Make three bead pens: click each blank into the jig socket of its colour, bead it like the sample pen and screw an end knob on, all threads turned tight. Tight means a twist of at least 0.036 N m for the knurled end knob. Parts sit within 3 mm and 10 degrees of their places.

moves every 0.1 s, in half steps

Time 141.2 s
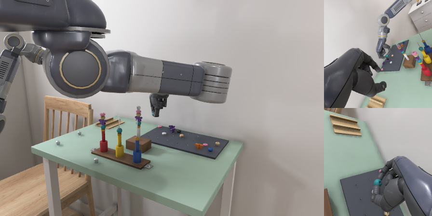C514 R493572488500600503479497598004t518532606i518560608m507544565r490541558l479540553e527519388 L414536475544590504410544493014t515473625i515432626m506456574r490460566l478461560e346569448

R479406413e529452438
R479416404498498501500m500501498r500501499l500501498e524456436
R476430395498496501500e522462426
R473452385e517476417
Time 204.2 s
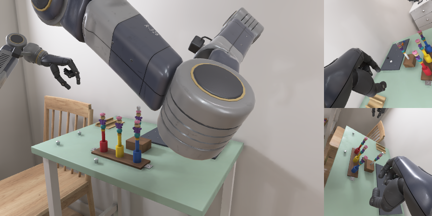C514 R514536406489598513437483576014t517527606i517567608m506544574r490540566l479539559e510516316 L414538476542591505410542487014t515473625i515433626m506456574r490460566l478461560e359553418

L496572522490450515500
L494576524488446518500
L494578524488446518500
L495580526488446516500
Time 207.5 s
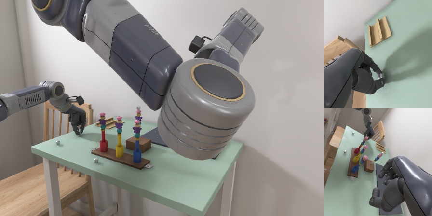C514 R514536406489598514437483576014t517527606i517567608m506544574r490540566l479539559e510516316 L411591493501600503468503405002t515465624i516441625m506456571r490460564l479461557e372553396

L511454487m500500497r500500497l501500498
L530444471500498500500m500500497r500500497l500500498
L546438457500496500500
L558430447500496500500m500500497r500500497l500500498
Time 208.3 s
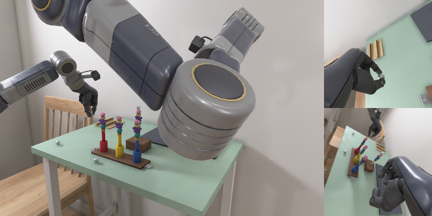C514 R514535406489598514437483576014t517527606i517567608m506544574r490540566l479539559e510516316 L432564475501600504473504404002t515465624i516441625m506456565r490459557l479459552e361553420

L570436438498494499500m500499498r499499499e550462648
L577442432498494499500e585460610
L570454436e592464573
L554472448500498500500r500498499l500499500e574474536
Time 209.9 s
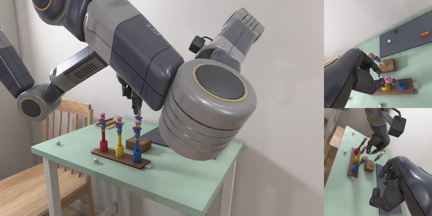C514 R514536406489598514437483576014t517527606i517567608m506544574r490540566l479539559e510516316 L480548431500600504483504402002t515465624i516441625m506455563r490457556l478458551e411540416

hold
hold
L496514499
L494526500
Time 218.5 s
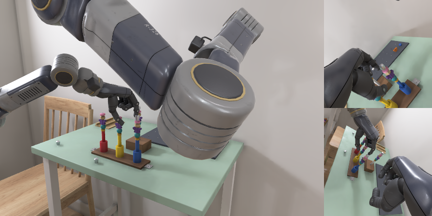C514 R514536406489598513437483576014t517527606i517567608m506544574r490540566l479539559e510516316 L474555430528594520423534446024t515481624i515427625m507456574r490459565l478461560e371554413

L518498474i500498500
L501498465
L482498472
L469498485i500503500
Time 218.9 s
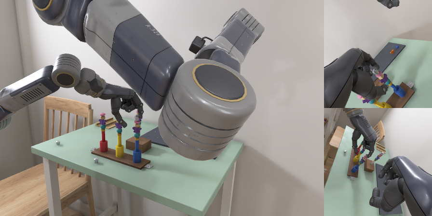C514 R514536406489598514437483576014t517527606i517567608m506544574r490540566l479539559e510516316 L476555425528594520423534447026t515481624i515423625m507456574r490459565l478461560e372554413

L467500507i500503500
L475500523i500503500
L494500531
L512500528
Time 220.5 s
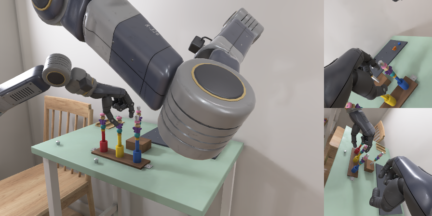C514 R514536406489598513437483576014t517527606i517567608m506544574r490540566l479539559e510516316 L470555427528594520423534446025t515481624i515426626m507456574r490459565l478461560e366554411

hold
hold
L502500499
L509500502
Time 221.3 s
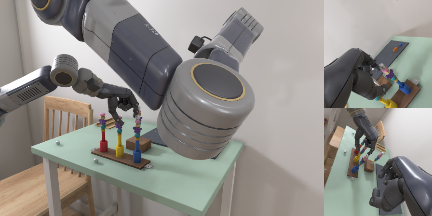C514 R513536406489598514437483576014t517527606i517567608m506544574r490540566l479539559e510516316 L474555430528594520423534446023t515481624i515428625m507456574r490459565l478461560e370554412

L519498476i500496500
L503498466
L484498471
L469498485i500503500
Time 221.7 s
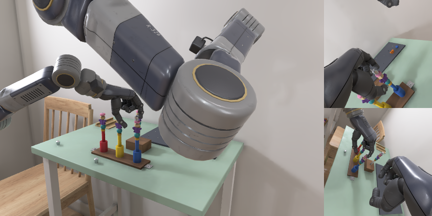C514 R514536406489598514437482576014t517527606i517567608m506544574r490540566l479539559e510516316 L476555425528594520423534446026t515481624i515423625m507456574r490459565l478461560e372554413

L467500507
L476500525i500503500
L494500531
L512500528
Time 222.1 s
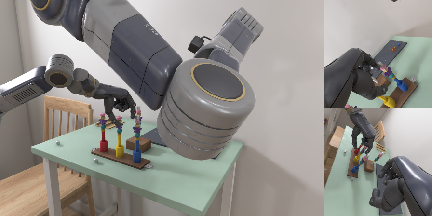C514 R513536406489598514437483576014t517527606i517567608m506544574r490540566l479539559e510516316 L471555428528594520423534446024t515481624i515428625m507456574r490459565l478461560e368554412

L525498510i499498500
L529498492i499496500
L518498474
L503498466
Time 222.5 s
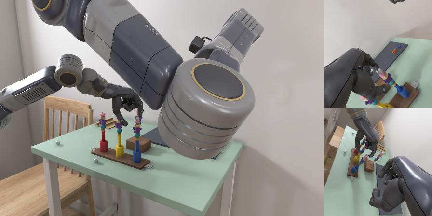C514 R514536407489598513437483576014t517527606i517567608m506544574r490540566l479539559e510516316 L477555428528594520423534446026t515481624i514423625m507456574r490459565l478461560e373554413

L482498472i501502500
L469498485
L467500507i501504500
L475500523
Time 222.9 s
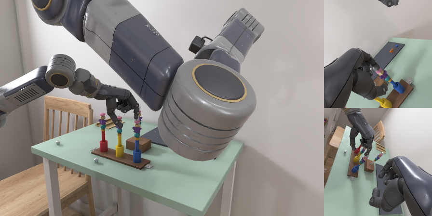C514 R514536406489598514437482576014t517527606i517567608m506544574r490540566l479539559e510516316 L473555425529594519423534447025t515481624i516425625m507456574r490459565l478461560e369554412

L494500533i499501500
L512500528
L526500512
L529500494
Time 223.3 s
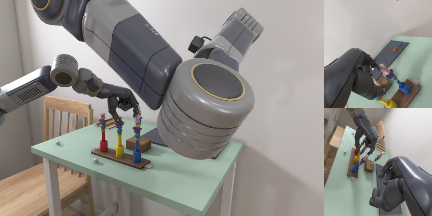C514 R514536406489598513437483576014t517527606i517567608m506544574r490540566l479539559e510516316 L474555430528594520423534446024t515481624i515428625m507456574r490459565l478461560e370554412

L519498476i500497501
L501498465
L482498470
L469498485i500503500
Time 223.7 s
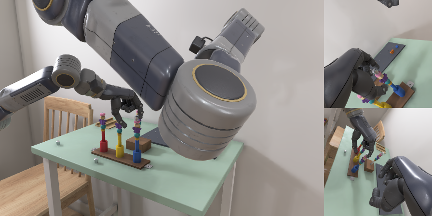C514 R514536406489598514437483576014t517527606i517567608m506544574r490540566l479539559e510516316 L476555425528594520423534447026t515481624i515423626m507456574r490459565l478461560e372554413

L469500506i500504499
L476500525
L494498533
L512500528
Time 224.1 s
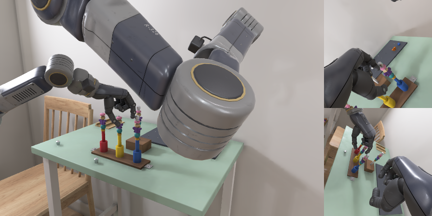C514 R513536406489598514437483576014t517527606i517567608m506544574r490540566l479539559e510516316 L471555428528594519423534446024t515481624i515428625m507456574r490459565l478461560e368554412

L525498510
L528498497i500498500
L523498494
L514494498i501499500
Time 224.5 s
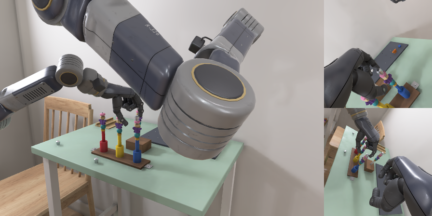C514 R514536406489598513437483576014t517527606i517567608m506544574r490540566l479539559e510516316 L477555430528594519423534446025t515481624i515426625m507456574r490459565l478461560e373553414

L505476503
L499458504i500500501
L498468501
Li500501500
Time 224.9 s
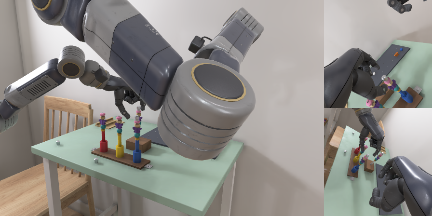C514 R514536406489598514437483576014t517527606i517567608m506544574r490540566l479539559e510516316 L478549430528594519423534446025t515481624i515425626m507456574r490459565l478461560e378553415

L498498499
hold
hold
Lt500503501i500495501m499500504
Lt500513502i502485502m499495523
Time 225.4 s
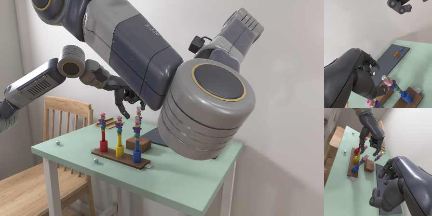C514 R514536406489598514437483576014t517527606i517567608m506544574r490540566l479539559e510516316 L478549430528594520423534446026t515482625i515425626m506457575r490459565l478461560e378553415

Lt500523500i504476500m498472543
Lt500526498i506476498m498448543
Lt500519497i506484497m500452525
Lm503468506
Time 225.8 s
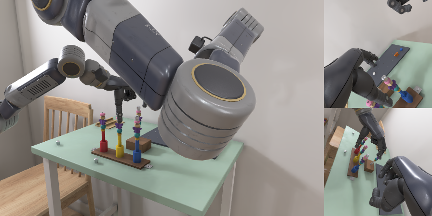C514 R514536406489598514437483576014t517527606i517567608m506544574r490540566l479539559e510516316 L478549430528594520423534446096t515511623i522395624m504406626r490459565l478461560e378553415

Lt500503499m502483500
Li501500500
L498500501499496502500t500496501i501504501m501505500
L502500501488472509500t500488501i500512501m500511499
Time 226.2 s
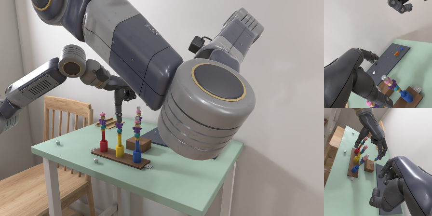C514 R514536406489598514437483576014t517527606i517567608m506544574r490540566l479539559e510516316 L478549430526595519424532443096t515510624i524397625m506399626r490459565l478461560e379553415

L507500502477446516500t500484502i500513501m500511500
L509500504472434520500t500487500i500511500m500512500
L507500504473434522500t500489500i500511500m500512500
L502504501480450518500t500489500i500511500m500512500
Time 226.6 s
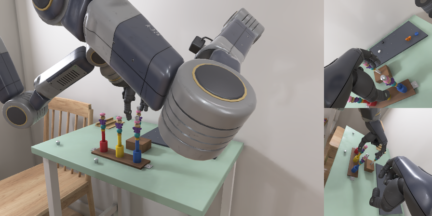C514 R514536406489598513437483576014t517527606i517567608m506544574r490540566l479539559e510516316 L480550431507599509453511413066t515494624i524412626m506413625r490459565l478461560e400546417

L500508500486470510500t500488500i500511500m500512500
L498516501493486504500t500490500i500511500m500512500
L496518501t500491500i500512500m500512500
L498512501t500491500i500512500m500510500
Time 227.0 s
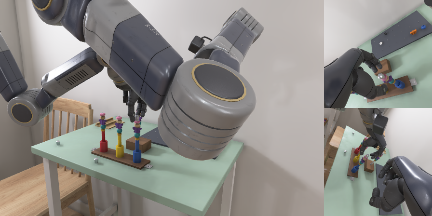C514 R514536406489598514437483576014t517527606i517567608m506544574r490540566l479539559e510516316 L480553431502600503465503406035t515480625i524429626m506430625r490459565l478461560e404544416

L498504501t500491500i500506500m500505500
Lt500499499i500503499
Lt500494499i500505499m500504499r500500499l501500499
Lt500496500i500505500m500505500r500500501l501500500
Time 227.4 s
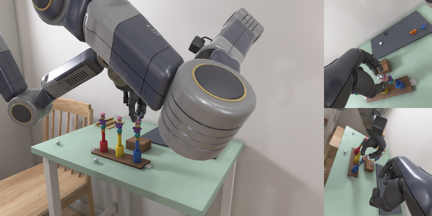C514 R514536406489598514437483576014t517527606i517567608m506544574r490540566l479539559e510516316 L480554431502600503465503406022t515472624i524436625m506436625r490459565l479461559e404545416

Lt500497500m500505500
Lt500497500i500504500m500504500
Lt500496500i500505500m500505500
Li500505500m500505500
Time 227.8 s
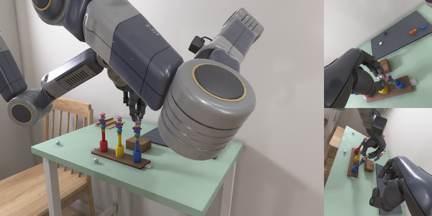C514 R514536406489598514437483576014t517527606i517567608m506544574r490540566l479539559e510516316 L480554431502600503465504406012t515468624i524441626m506441625r490459566l479461560e404545416

Lt500496500i500505500m500505500
Lt500496500i500500499m500499500
Lt499500500i500501499m500501499
Lt500496498i499504498m500504498r500500499l500500499
Lt501491497i498508498m500507497r500500497l500500497
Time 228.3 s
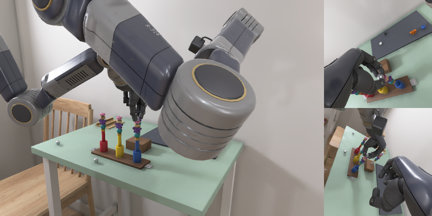C514 R514536406489598514437483576014t517527606i517567608m506544574r490540566l479539559e510516316 L480554431502600503465504406008t515466624i524443625m506443625r490459566l479461559e404545417

L498498499500506500500t501487496i498509498m500508497
L496498499501544502500r500500497l501500497
L496500499501584502500t501488496m499507497r500500497
L494500500500602500500r500500497l501500498
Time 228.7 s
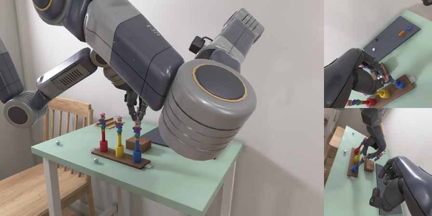C514 R514536406489598514437483576014t517527606i517567608m506544574r490540566l479539559e510516316 L480554431501600503437503422006t515465624i524444626m507444625r490459562l479461556e398547419

L494500500499604498500r500500497l500500498
L496500501499606498500r500500497l500500498
L496500501500606500500
L496500501500606500500r500499498l500499498
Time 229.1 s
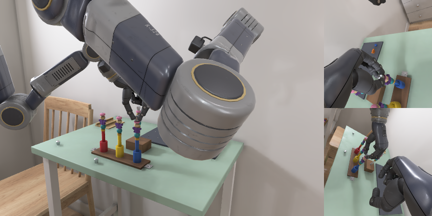C514 R514536406489598514437483576014t517527606i517567608m506544574r490540566l479539559e510516316 L480554431503600501402503480006t515465624i524444626m506444625r490460559l479461554e391549423

L497498503498606501500
L497498503498606501500e545472546
L497498503498600499500r499499498l500499499
L496498501498564499500
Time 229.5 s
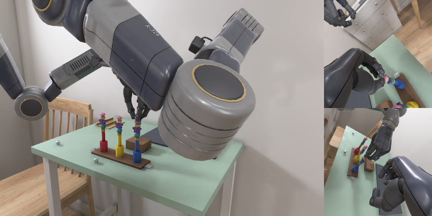C514 R514536406489598514437483576014t517527606i517567608m506544574r490540566l479539559e510516316 L480554431503600498422503562005t516465624i524444626m506445625r490459557l479459552e398544432

L496498501
hold
hold
L498498501500502500500t499491497i499506497m500504498r500499500
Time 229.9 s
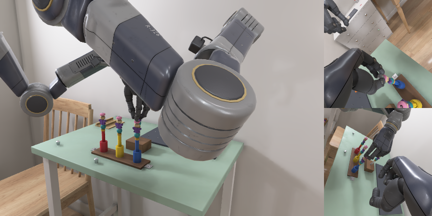C514 R514536406489598514437483576014t517527606i517567608m506544574r490540566l479539559e510516316 L480554432503600497428504570005t517465624i524444626m506445625r490458556l478459551e400543434

L498498501500498500500t500497499i500502499m500501499
L496498499500460500500t500501500i500499500m500499500r500501500
L495500497502416499500t500502500i499498500m500498500r500501500
L495500495502396499500t500503500i499497500m500497500
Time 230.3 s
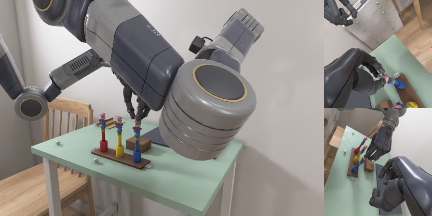C514 R514536406489598513437483576014t517527606i517567608m506544574r490540566l479539559e510516316 L480554432503600499411503545009t517466624i524442626m506443625r490459556l478459551e395546429

L495498497500394500500t500504500i500496500m500497500
L498498499500394500500t500502500
L499500498502392499500t500499500i500499500m500499499
L499500496502392499500t500499500i500498500m500498500r500500501l500500501
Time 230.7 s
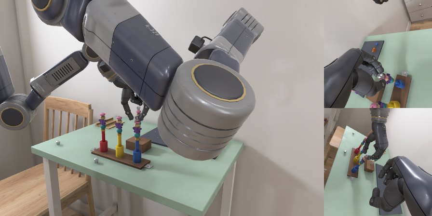C514 R514536406489598513437483576014t517527606i517567608m506544574r490540566l479539559e510516316 L479554431503600501406503467015t517469624i524438626m506440625r490459556l478459551e391550421

L499498496502394499500t499500500i500498500r500501504l500500503
L501498496502394499500m500498501l500501503
L501498498502400499500r500501506l501502505
L499498498500436500500t499501501l501501504
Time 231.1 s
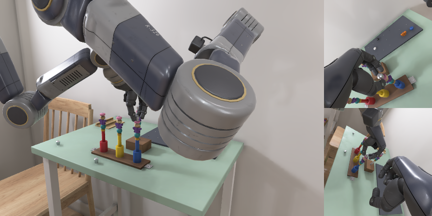C514 R514536406489598513437483576014t517527606i517567608m506544574r490540566l479539559e510516316 L480554431502600503456504410017t516469624i524436626m506437626r490460561l478460555e402546417

L498498499501476502500r500500504l500501504
Lr500500502l500500502
Lr500500502l500500502
hold
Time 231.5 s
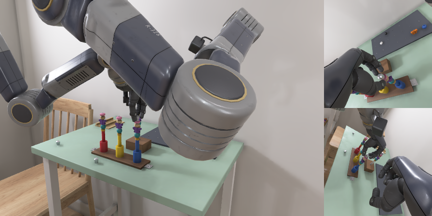C514 R514536406489598513437483576014t517527606i517567608m506544574r490540566l479539559e510516316 L480554431501600504466504406018t515470625i524436626m506437626r490460565l478461559e404544416

hold
hold
L497500497
hold
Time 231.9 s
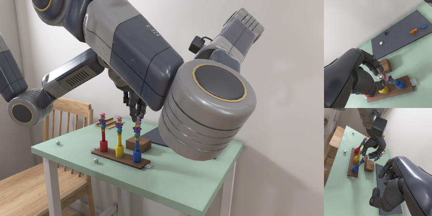C514 R514536406489598514437483576014t517527606i517567608m506544574r490540566l479539559e510516316 L480554431501600504466504406018t515470625i524436626m506437626r490460566l478461560e404544416

hold
hold
Lt500494500i500507500m501506500
hold
Lt500494499i500507499m500506499
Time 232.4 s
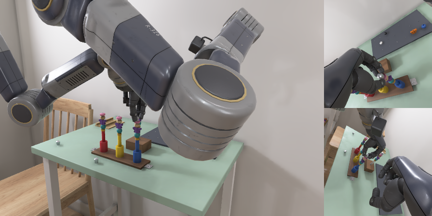C514 R514536406489598514437483576014t517527606i517567608m506544574r490540566l479539559e510516316 L480554431501600504466504406012t515467625i524440626m506440626r490460566l478461560e404545416

Lt500494499i500502499m500501499
Lt500494498i499504498m500504498
Lt501489496i498507498m500506497r500500497l501500498
Lt501486495i498509497m499509496
Lr500500497l501500497
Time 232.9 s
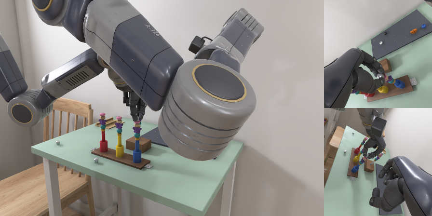C514 R514536406489598514437483576014t517527606i517567608m506544574r490540566l479539559e510516316 L480554431501600504466504406006t515463624i524442626m507442625r490460564l479461559e404545416

L498498501500524500500r500500497
L496498501499566498500r500500497l501500498
L494498502498594499500m500507497r500500497l500500498
L494498502500602500500
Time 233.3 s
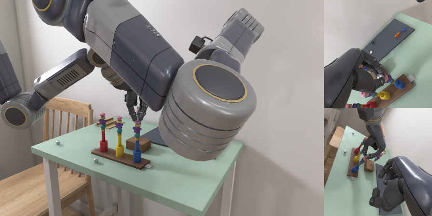C514 R514536406489598514437483576014t517527606i517567608m506544574r490540566l479539559e510516316 L480554431502600502431503428005t516463624i524443625m506443625r490460561l479461555e396548419

L497498503500604500500t500486495r500499497l500500498
L499498502499604498500
L498498501499604498500r500499498l500499498
L496498501499606498500
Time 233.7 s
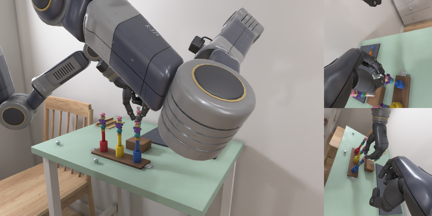C514 R514536406489598514437483576014t517527606i517567608m506544574r490540566l479539559e510516316 L480554431503600500400503498005t516463624i524443625m506443625r490459558l479460553e391549424

L497498503499582498500
L498498501499540498500t499486495r499499499l500499499
hold
hold
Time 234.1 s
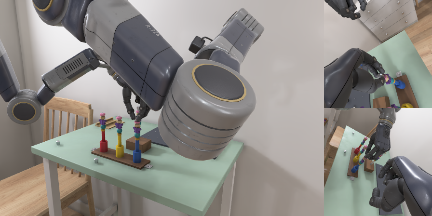C514 R514536406489598514437483576014t517527606i517567608m506544574r490540566l479539559e510516316 L480554432504600499406504535005t517463624i524443625m506444625r490458557l478459552e393547428

Lt497486495m500505498r500498499l500499499
hold
Lt498490496i498506498m500504498r500499500
L498498499500504500500t499496499i499502499m500501499r500501500l500501500
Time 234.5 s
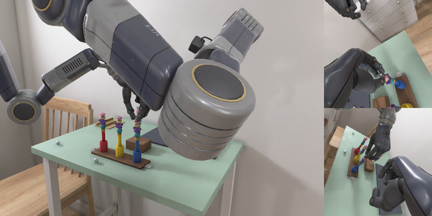C514 R514536406489598514437483576014t517527606i517567608m506544574r490540566l479539559e510516316 L480554432504600499406504534005t517463624i524443626m506444625r490457556l478458551e393547428

L498498499500498500500t500501500i500499500m500499500l500501501
L498498499500460500500t500502500i500498500m500498500r500501500
L497500497500418500500t500503500i500497500m500497500
L497500495500398500500t500504500i500496500m500496500
